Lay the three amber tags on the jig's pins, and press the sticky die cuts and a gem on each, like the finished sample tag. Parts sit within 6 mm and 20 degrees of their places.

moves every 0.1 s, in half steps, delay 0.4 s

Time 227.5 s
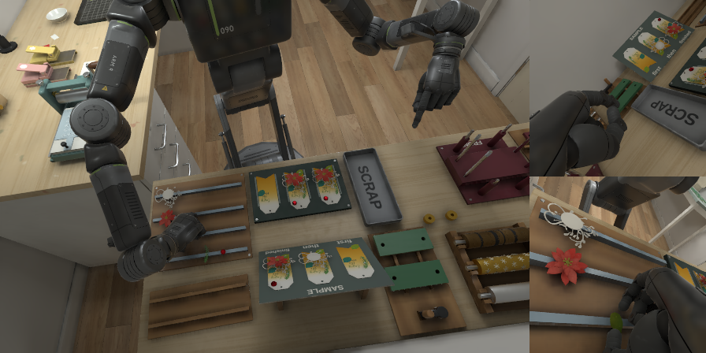C560 R432687309501600504532496595013t517527606i517567608m507543574r490540566l478539559e403610347 L591648376491596474529528592000t533422594i529390622m506460564r490462559l478462555e577652466

Rt500505500i500495500
hold
Ri500497500
Rt500498500i500499500
Rt500499499i500498499m500500498r500501498l500500498
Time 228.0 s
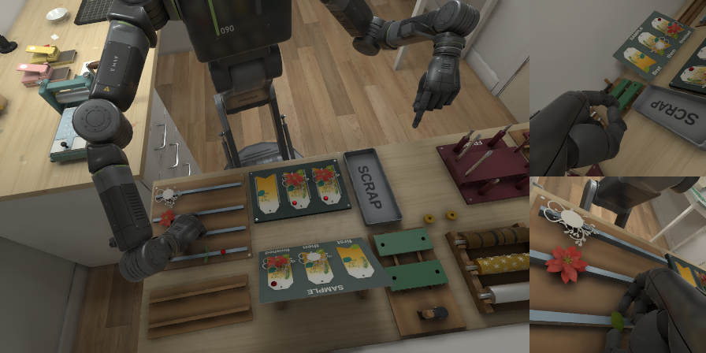C560 R433687309501600504532496595012t517528606i517566608m507543574r490540566l478539559e404611348 L591648376491596474529528592000t533422594i529390622m506460564r490462559l478462555e577652466

Rm500500497r500500497
Rt500502499i500497499m500500497r500500497l501500497
Rm500500497r500501497l501501498
Rm500500497r500501498
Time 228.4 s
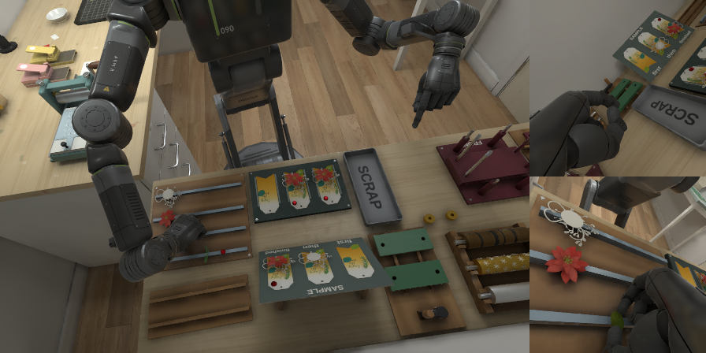C560 R433687309501600504532496595007t517531606i518563608m507543574r490540566l478539559e404611347 L591648376491596474529528592000t533422594i529390622m506460564r490462559l478462555e577652466

Rl500501499
hold
R498498501
hold
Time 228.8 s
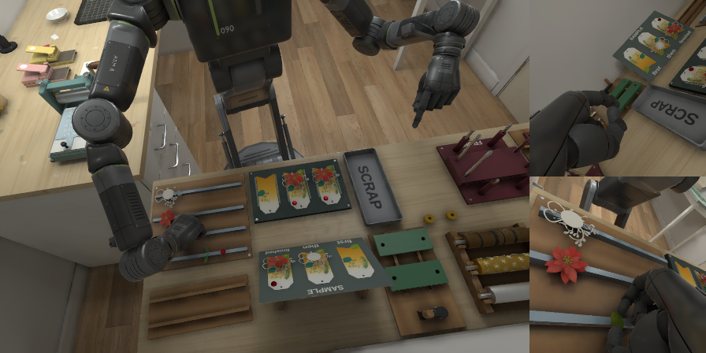C560 R433687309501600504532496595006t517531606i518561607m507544570r490540562l479539556e403611348 L591648376491596474529528592000t533422594i529390622m506460564r490462559l478462555e577652466

R498496501i500497499
R498494501t500501500
R501490502r500500499
R506476506500502500500
R514464513500508500500t500502500
R533458528500520500500
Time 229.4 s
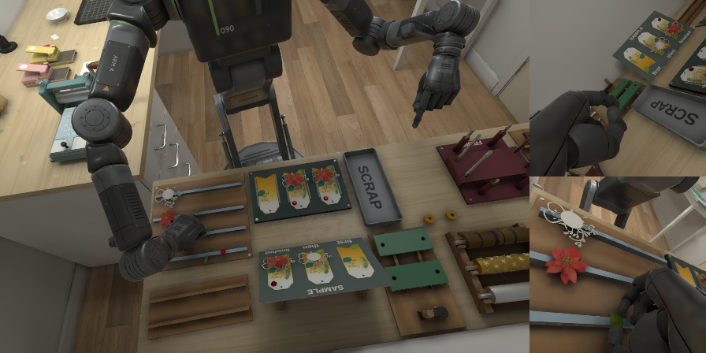C560 R433687309501600504532496595005t517532605i518561607m507544568r490541561l479540555e403611348 L591648376491596474529528592000t533422594i529390622m506460564r490462559l478462555e577652466

R553462544499532498500
R567472557497542499500e441480513
R577484563498548501500
R582492567500554500500
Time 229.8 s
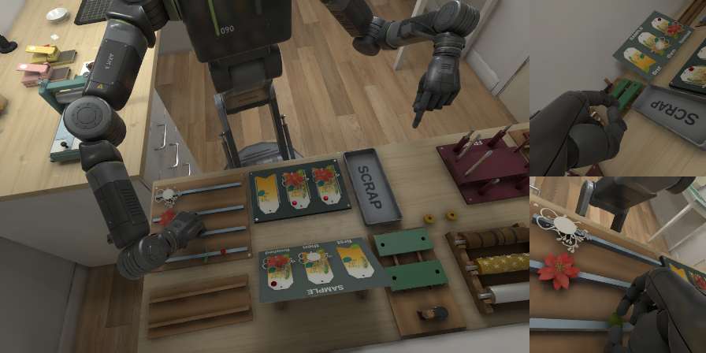C560 R434683310501600504534496594005t517532606i518560607m507543568r490541561l479540555e399608348 L591648376491596474529528592000t533422594i529390622m506460564r490462559l478462555e577652466

R584496568500558500500
R583498566500558500500e473494512
R583500566498558501500e483490507
R581500566498558501500e497486499
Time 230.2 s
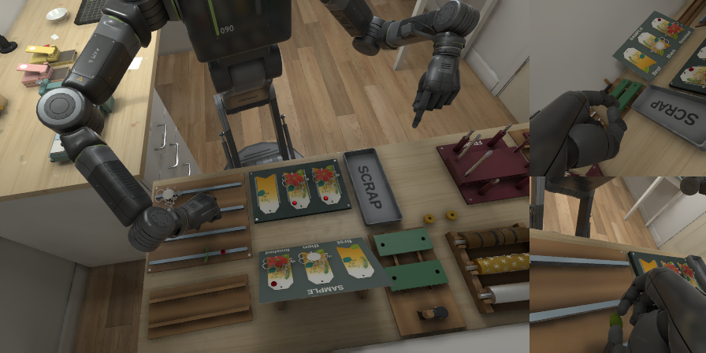C560 R448677321501600502559498581005t517532607i518560607m507543568r490541561l479540555e388604351 L591648376491596474529528592000t533422594i529390622m506460564r490462559l478462555e577652466

R580500564499554498500e510476490
R575500559499548498500e529476482
R568502554500542500500e541478478
R560508547500534500500
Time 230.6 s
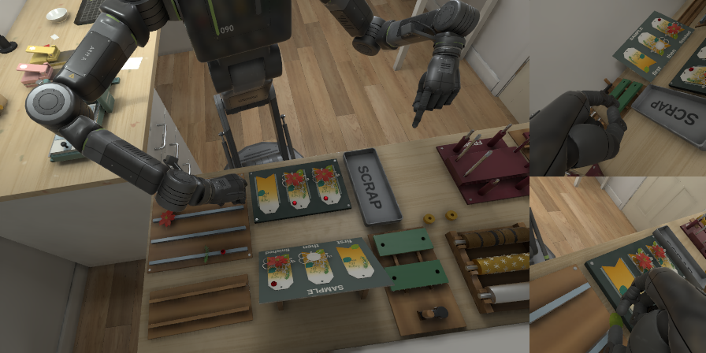C560 R465677335500600501587500550005t517532607i518560607m507543568r490541561l479540555e382603353 L591648376491596474529528592000t533422594i529390622m506460564r490462559l478462555e577652466

R552518542500528500500
R537524530502520499500
R520528516
R506520506499504498500
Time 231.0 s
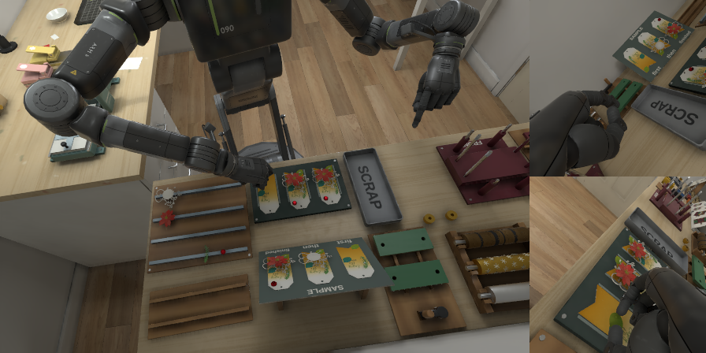C560 R481677347500600500599500517005t517532607i518560607m507543568r490541561l479540555e387598350 L591648376491596474529528592000t533422594i529390622m506460564r490462559l478462555e577652466

hold
R497500499
hold
hold
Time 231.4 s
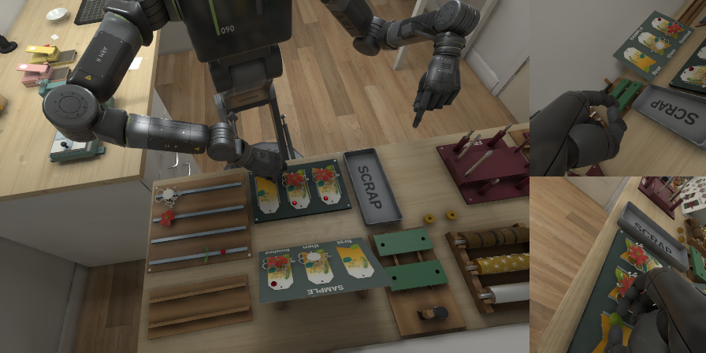C560 R490682354500600501600500503005t517532607i518560607m507543568r490541561l479540555e395602348 L592648376491596474529528592000t533422594i529390622m506460564r490462559l478462555e577652466

hold
hold
R498500501
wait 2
R496506497501508497500
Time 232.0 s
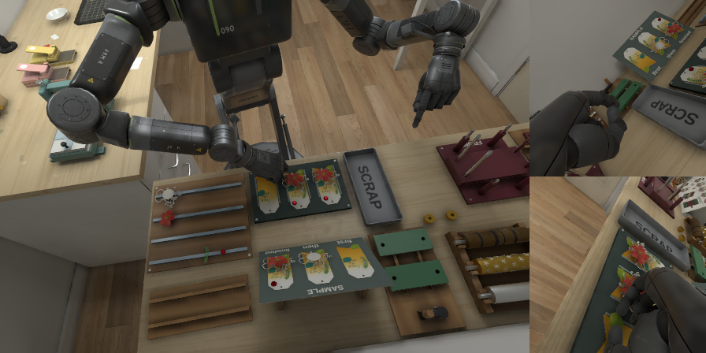C560 R490683354500600500600500502005t517532607i518560607m507543568r490541561l479540555e395603348 L592648376491596474529528592000t533422594i529390622m506460564r490462559l478462555e577652466

R496514497500514496500
R497516499500512496500
R498512501
R497508499
R499504498
R500502500t500499500i500501500m500500501r500500501l500499501
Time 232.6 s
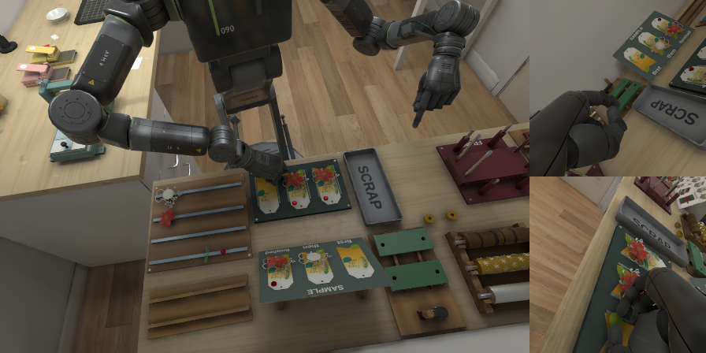C560 R490685353502600500600498497005t517532607i518560607m507543568r490541561l479540555e393606349 L592648376491596474529528592000t533422594i529390622m506460564r490462559l478462555e577652466

Rt500496500i499504500m500499503r500500502l501499503
R498500501t500494501i499507500m500500505l501498503
Rt500495500m500500505r500500502
Ri499504501r500500502l500500502
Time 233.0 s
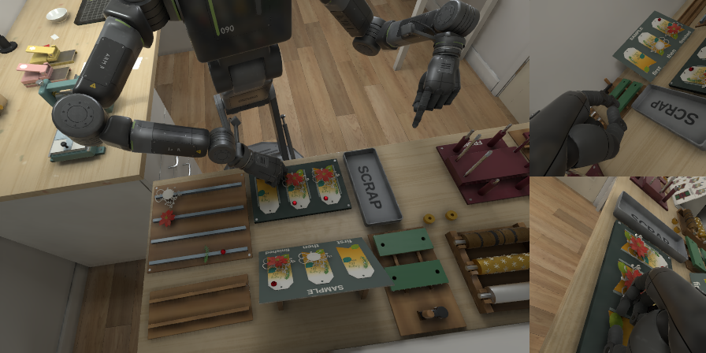C560 R490687353503600500600497495005t517532607i518560607m507543568r490541561l479540555e393609350 L592648376491596474529528592000t533422594i529390622m506460564r490462559l478462555e577652466

Rr500500502
Rr500500502
hold
hold
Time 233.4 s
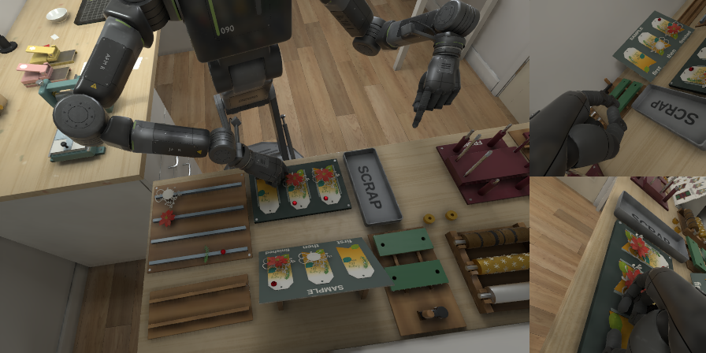C560 R490688353503600500600497495013t517527607i517566607m507543573r490541563l479538558e393609350 L592648376491596474529528592000t533422594i529390622m506460564r490462559l478462555e577652466

R496496500500500504500
R491492500501500511500
R484492500502500512500
R477494499501500511500
R475496500500500509500
R479498500500500509500
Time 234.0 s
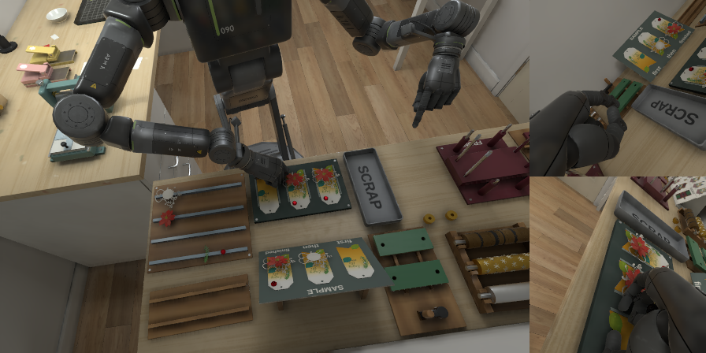C560 R490687353502600500600498495014t517526606i517567608m507543574r490541565l479539560e393608350 L592648376491596474529528592000t533422594i529390622m506460564r490462559l478462555e577652466

R488502499
R495506498
R497508499
R498506501
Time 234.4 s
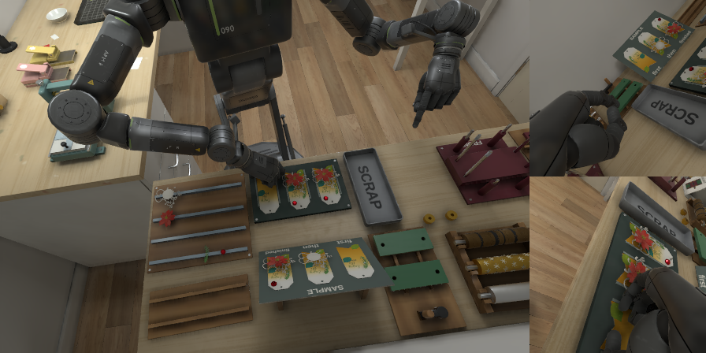C560 R486686353494600501600507495014t517526606i517567608m507543574r490541565l479539560e393605349 L592648376491596474529528592000t533422594i529390622m506460564r490462559l478462555e577652466

R498508501i500501500
R498510501
hold
Ri499503502
